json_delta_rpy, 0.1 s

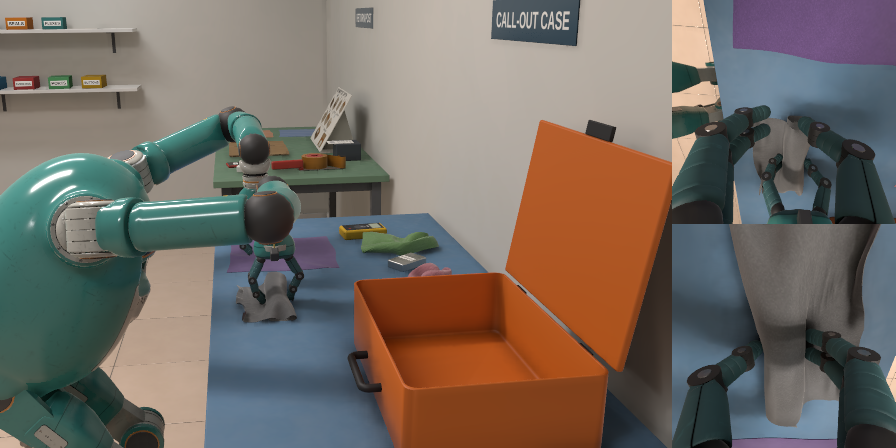R 430 -31 818, 0 -1 -100, -100 0 0, 46, tips 0 -32 146, 12 31 147, -12 31 147. L 401 109 889, 1 0 -100, 100 1 1, 30, tips 0 24 145, 12 -23 147, -12 -23 147. Base. Camera 346 -1591 1419, 13 95 -27, 99 -14 -1

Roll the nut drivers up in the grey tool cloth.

{"right": {"grip": 0.29, "thumb": {"thumb_x": 0.0, "thumb_y": 7.5, "thumb_z": -1.7}, "index": {"index_x": 0.0, "index_y": -6.5, "index_z": -0.6}, "middle": {"middle_x": 0.0, "middle_y": -6.1, "middle_z": -0.6}}}
